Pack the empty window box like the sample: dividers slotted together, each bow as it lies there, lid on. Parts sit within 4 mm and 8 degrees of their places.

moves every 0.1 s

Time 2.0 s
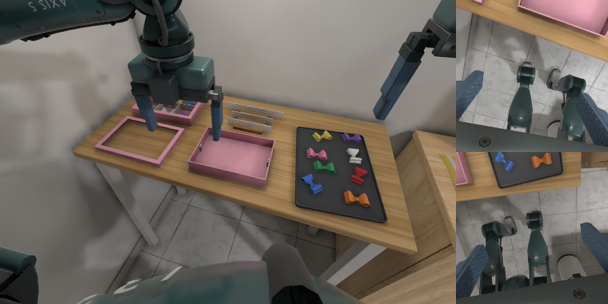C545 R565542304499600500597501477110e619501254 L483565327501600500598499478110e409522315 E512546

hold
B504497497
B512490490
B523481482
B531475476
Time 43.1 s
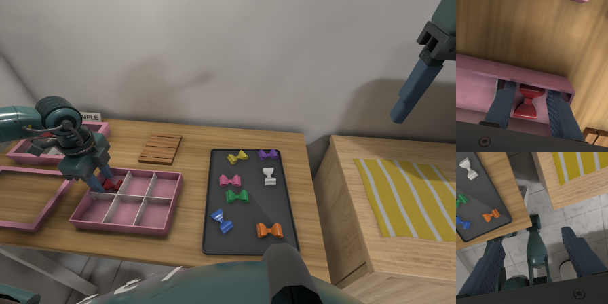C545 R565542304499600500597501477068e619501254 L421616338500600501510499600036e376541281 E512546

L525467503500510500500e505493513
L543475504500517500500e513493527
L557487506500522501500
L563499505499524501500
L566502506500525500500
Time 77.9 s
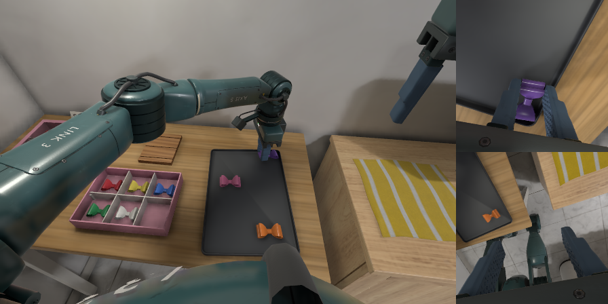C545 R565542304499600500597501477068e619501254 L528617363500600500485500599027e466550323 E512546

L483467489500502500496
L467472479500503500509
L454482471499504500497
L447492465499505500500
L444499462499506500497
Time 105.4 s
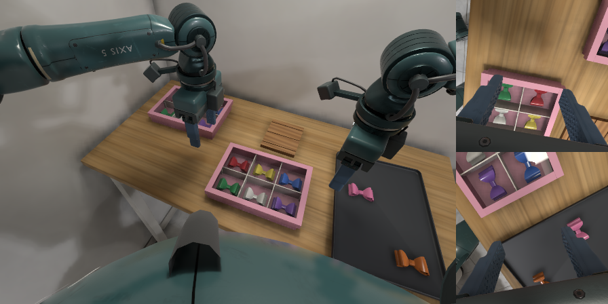C549 R557587311501600500560500580068e622514280 L489589341501600500540499592068e422534306 E494550

hold
hold
hold
hold
hold
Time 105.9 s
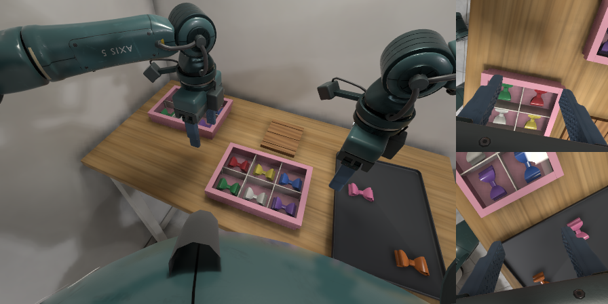C549 R557587311501600500560500580068e622514280 L489589341501600500540499592068e422534306 E494550

done
